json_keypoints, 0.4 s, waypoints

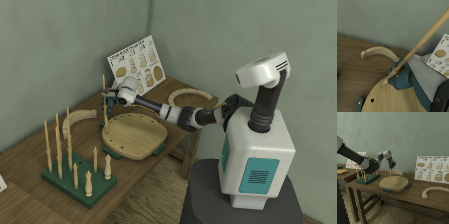R 541 -560 161, 15 18 -97, 62 -78 -5, 5, tips 15 35 124, 23 57 126, 6 54 125, -10 42 56, -22 42 51. Base. Camera 348 838 1244, -6 -80 -60, -99 -1 12
{"arm": {"points": [522.2, -581.7, 277.2, 532.9, -549.8, 161.3, 548.4, -569.3, 160.0], "thumb": [14.9, 35.3, 124.4], "index": [23.3, 56.8, 126.4], "middle": [5.6, 53.8, 124.6], "ring": [-10.4, 42.5, 56.0], "little": [-22.0, 41.9, 51.1]}, "base": [0.0, 0.0, 0.000]}

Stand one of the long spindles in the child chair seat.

{"arm": {"points": [520.6, -579.9, 262.7, 533.4, -550.4, 146.7, 545.8, -566.0, 145.8], "thumb": [18.7, 50.9, 119.1], "index": [20.5, 42.5, 120.6], "middle": [5.6, 51.8, 124.5], "ring": [-10.2, 42.1, 56.2], "little": [-21.6, 41.9, 51.1]}}
